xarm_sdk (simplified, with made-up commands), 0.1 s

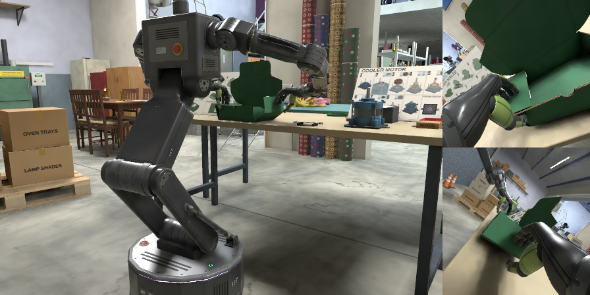R 438 -264 860, 15 57 -81, 19 79 59, 46, tips 15 16 124, 21 77 125, 4 77 125, -12 78 121, -27 79 109. L 449 72 863, 30 -1 -95, -95 8 -30, 54, tips 15 -12 124, 21 -80 125, 3 -82 123, -13 -77 121, -27 -78 110. Base. Camera -1125 -916 968, 83 53 -18, 54 -84 -1
right.set_servo_cartesian([437.6, -264.2, 859.9, 143.9, 0.5, 166.3])
right.set_gripper_position(407)
right.move_thumb(15.4, 16.1, 124.0)
right.move_index(21.3, 77.0, 125.3)
right.move_middle(4.1, 77.3, 125.0)
right.move_ring(-12.2, 77.6, 121.4)
right.move_little(-26.9, 79.3, 108.8)
left.set_servo_cartesian([448.6, 72.4, 862.9, -162.6, 0.9, -94.6])
left.set_gripper_position(474)
left.move_thumb(15.3, -12.2, 124.1)
left.move_index(21.0, -79.7, 125.1)
left.move_middle(3.4, -81.7, 123.5)
left.move_ring(-13.3, -77.0, 120.9)
left.move_little(-27.5, -77.9, 109.6)
base.move(0.0, 0.0, 0.0)

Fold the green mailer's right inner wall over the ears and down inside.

right.set_servo_cartesian([443.5, -243.2, 871.0, 143.6, 0.4, 166.3])
right.set_gripper_position(406)
right.move_thumb(15.4, 16.2, 124.0)
right.move_index(21.7, 77.3, 125.1)
right.move_middle(3.2, 77.1, 125.5)
left.set_servo_cartesian([446.4, 72.3, 844.8, -165.7, 0.0, -95.2])
left.set_gripper_position(444)
left.move_thumb(15.4, -15.1, 124.1)
left.move_index(21.0, -79.3, 125.1)
left.move_middle(4.3, -80.5, 125.5)
left.move_ring(-12.6, -75.1, 121.8)
left.move_little(-27.6, -78.2, 109.5)
base.move(0.0, 0.1, 0.0)
